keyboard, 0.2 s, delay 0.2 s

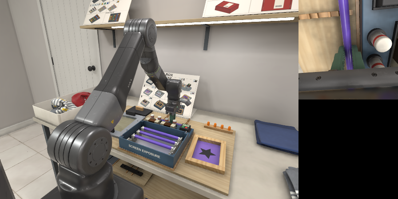R 139 454 844, 0 100 0, -49 0 -87, 14. Base. Camera 1286, 0 34 94, 100 0 0

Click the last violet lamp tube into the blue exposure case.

> r21 x5
